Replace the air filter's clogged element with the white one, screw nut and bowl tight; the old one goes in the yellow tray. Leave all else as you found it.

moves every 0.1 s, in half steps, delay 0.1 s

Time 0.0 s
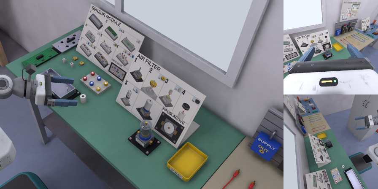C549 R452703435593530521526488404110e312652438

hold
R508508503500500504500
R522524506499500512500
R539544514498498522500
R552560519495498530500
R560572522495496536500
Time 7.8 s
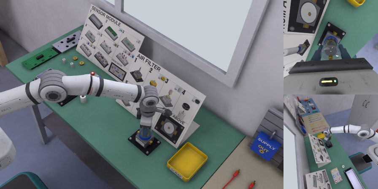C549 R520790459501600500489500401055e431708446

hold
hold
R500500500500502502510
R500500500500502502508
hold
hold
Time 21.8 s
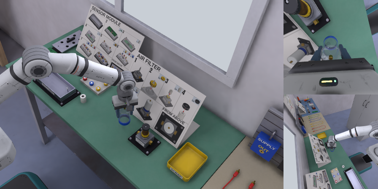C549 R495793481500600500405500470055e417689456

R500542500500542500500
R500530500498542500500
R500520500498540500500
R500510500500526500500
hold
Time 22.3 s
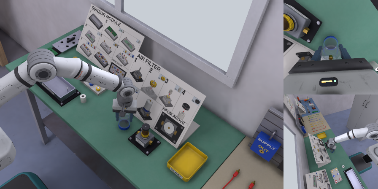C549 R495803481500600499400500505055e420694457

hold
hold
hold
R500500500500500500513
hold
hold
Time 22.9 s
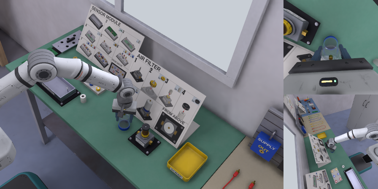C549 R494803481500600500400500510055e420694457

hold
hold
hold
R500488500500508500500
R500466500500524500500
R500436500500538498500
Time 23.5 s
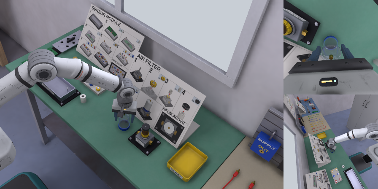C549 R494803481500600500401500511068e420694457

R498412500498542500500
R509402491498542500500
R529408475500542500500
R553434453500542500500
R572464437500542502500
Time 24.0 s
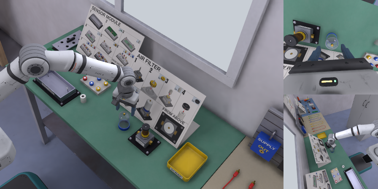C549 R497783479501600500410501544068e415686455

R583492429500542502500
R585502428500542500500
R572508437500542500500
R553518453500542500500
R533532473500542500500
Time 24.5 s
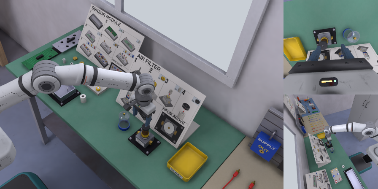C549 R516778463500600500432500574068e426700447

R515538487498542498500
R504532496498556498500
R500518500498584500500
R500506500500606500500
R500500500498616500500
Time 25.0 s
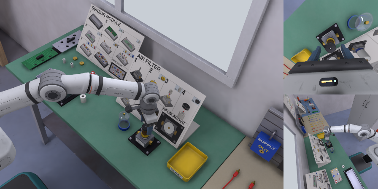C549 R520786459500600500474500597068e430707446

R498498500498616500500
R500498500500616500500
R500500500500616500500
R500498498500618500500
R500500500498616500500
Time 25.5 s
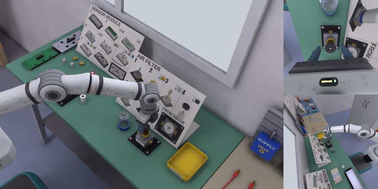C549 R520786459500600500567500574068e430707445

R500500500498616500500
R500500500498616500500
R500498500500618500500
R500498500500616500500
R498500500500616500500
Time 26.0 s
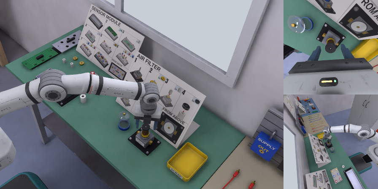C549 R520786459500600500598500483068e430707446

R500500500498616500500
R500500500498618500500
R500500500500592500500
R498500500500550500500
hold
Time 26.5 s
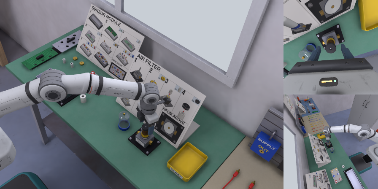C549 R520786459500600500542500409068e430707446

R500498500
hold
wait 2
R500500500500500500460
R500500500500500500460
R500500500500500500460
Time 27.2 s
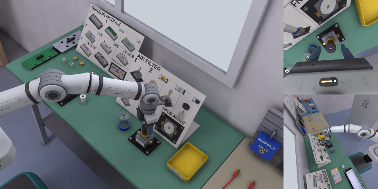C549 R520786459500600500536500407068e430707446

hold
R500500500500500500460
R500500500500500500460
R500500500500500500460
hold
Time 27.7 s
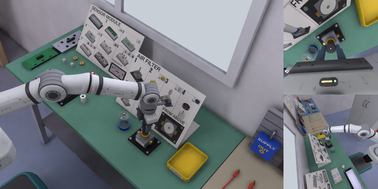C549 R520786459500600500536500407035e430707446

hold
hold
R498498500500476500500
R498498500502430500500
R498498500502394500500
R500498500502380500500
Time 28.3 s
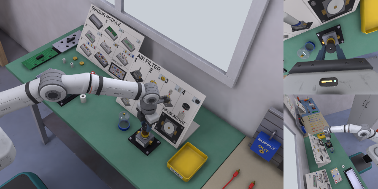C549 R520786459500600500562500421034e430707446

R500498500502380500500
R500498500502380500500
R500498498502380500500
R500498498502380500500
R500498498502378500500
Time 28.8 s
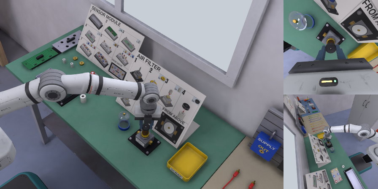C549 R520786459500600500599500513034e430707446

R500498498500378500500
R500498498500378498500
R500498498502380498500
R502498500502380498500
R502498500502380500500
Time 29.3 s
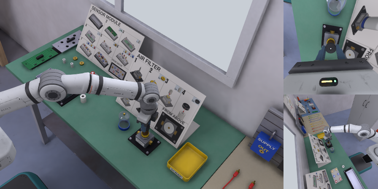C549 R520786459500600500539500592034e430707446

R502498500502378500500
R502498500502378500500
R502498500504380498500
R502498500504380500500
R502498500504380500500
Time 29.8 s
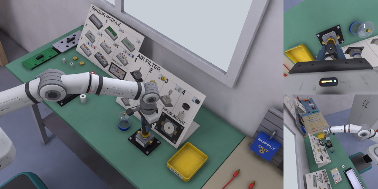C549 R520786459500600499440501580034e430707446

R502498500502378500500
R500498502502378500500
R500498502502378500500
R500498502502380502500
R500498502502380502500
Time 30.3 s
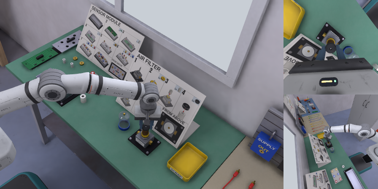C549 R520785459501600499401501488034e430706446

R500498502502380500500
R500498502502378500500
R500498502502378500500
R500498500502380500500
R500498500502404500500
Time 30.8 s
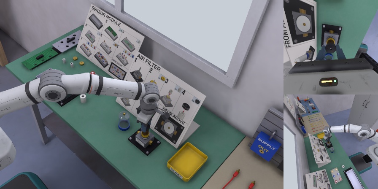C549 R520785459500600499460499408034e430707446

R500498500502448500500
hold
hold
hold
R498498500502500500510
R498498500502500500508
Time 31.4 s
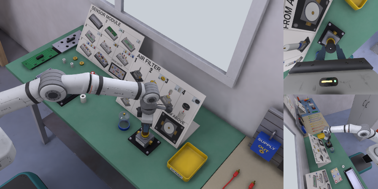C549 R520785459500600499492499400034e430707446

hold
R500500500
R500500500500524500500
R500500500500570500500
R500500500500606500500
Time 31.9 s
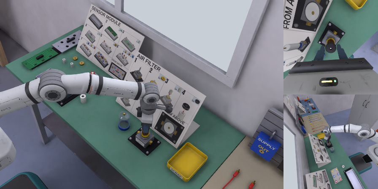C549 R520785459500600500487500401042e430707446

R500500500500620500500
R500500500498620502500
R500500500498620502500
R500500500498620500500
R498500500498620500500
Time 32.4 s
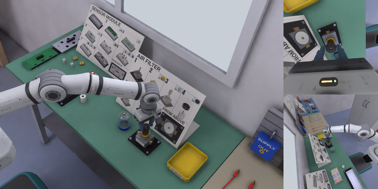C549 R520785459500600500411500455042e430707446

R498498500500622500500
R500500500500622500500
R500500500500620500500
R500500500498620502500
R500500500498620502500
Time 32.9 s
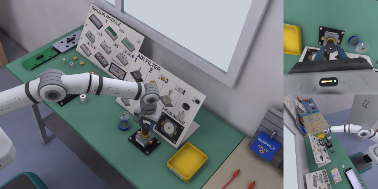C549 R520785459500600500416500554042e430707445

R500500500498622500500
R500498500500622500500
R498498500500620500500
R500500498500620500500
R500502500498620500500
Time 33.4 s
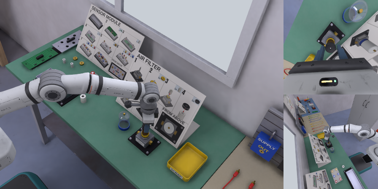C549 R520785459500600500504500600042e430707446

R500498500498622500500
R500500500500622500500
R500500500500620500500
R498500500500620500500
R500500500498620502500
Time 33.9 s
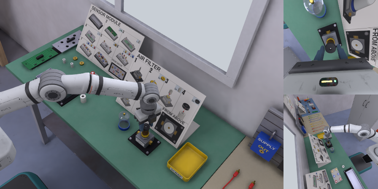C549 R520786459500600500588500547042e430707446

R500500500498622500500
R500500500498622500500
R498498500500620500500
R500498500500620500500
R500500498500620500500
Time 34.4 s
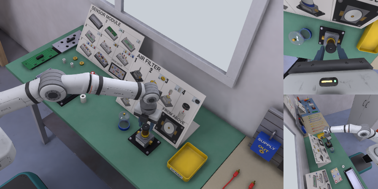C549 R520785459500600500585500447042e430707446

R500500500498596500500
R500500500498552500500
R500500500500516500500
hold
hold
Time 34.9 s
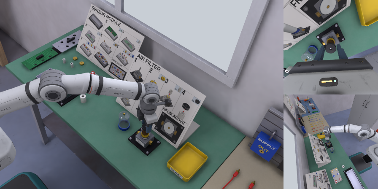C549 R520786459500600500536500407042e430707446

hold
hold
R500500500500500500460
R500500500500500500460
R500500500500500500460
R500498500500500500460
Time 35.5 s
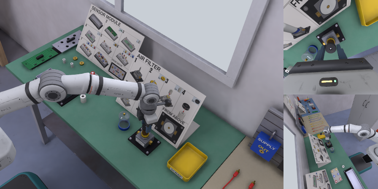C549 R520786459500600500536500407036e430707445

hold
hold
R500498500500476500500
R500498500500430500500
R500498500500394500500
